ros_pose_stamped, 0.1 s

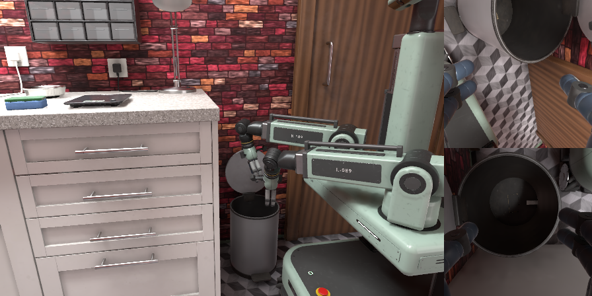R 325 -431 521, -25 0 -97, -3 100 1, 82, tips 0 -50 146, 12 48 147, -12 49 147. L 304 -275 499, -15 -54 -83, -22 -80 56, 86, tips 0 52 146, 12 -51 146, -12 -51 147. Camera 665 792 1039, -14 -95 -29, -99 15 -1
right_pose: {position: {x: 0.3245, y: -0.4314, z: 0.5212}, orientation: {x: 0.017, y: -0.992, z: -0.004, w: 0.128}}
right_gripper: {position: 0.0815}
right_thumb: {thumb_x: 0.0000, thumb_y: -0.0501, thumb_z: 0.1457}
right_index: {index_x: 0.0115, index_y: 0.0483, index_z: 0.1469}
right_middle: {middle_x: -0.0115, middle_y: 0.0486, middle_z: 0.1468}
left_pose: {position: {x: 0.3042, y: -0.2751, z: 0.4992}, orientation: {x: 0.947, y: -0.129, z: -0.040, w: 0.290}}
left_gripper: {position: 0.0856}
left_thumb: {thumb_x: 0.0000, thumb_y: 0.0518, thumb_z: 0.1455}
left_index: {index_x: 0.0115, index_y: -0.0509, index_z: 0.1464}
left_middle: {middle_x: -0.0115, middle_y: -0.0509, middle_z: 0.1468}

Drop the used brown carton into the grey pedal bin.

right_pose: {position: {x: 0.3252, y: -0.4289, z: 0.5345}, orientation: {x: 0.020, y: -0.990, z: -0.006, w: 0.138}}
right_gripper: {position: 0.0821}
right_thumb: {thumb_x: 0.0000, thumb_y: -0.0504, thumb_z: 0.1457}
right_index: {index_x: 0.0115, index_y: 0.0487, index_z: 0.1469}
right_middle: {middle_x: -0.0115, middle_y: 0.0496, middle_z: 0.1466}
left_pose: {position: {x: 0.3043, y: -0.2751, z: 0.4993}, orientation: {x: 0.947, y: -0.129, z: -0.040, w: 0.290}}
left_gripper: {position: 0.0854}
left_thumb: {thumb_x: 0.0000, thumb_y: 0.0526, thumb_z: 0.1457}
left_index: {index_x: 0.0115, index_y: -0.0509, index_z: 0.1463}
left_middle: {middle_x: -0.0115, middle_y: -0.0508, middle_z: 0.1468}
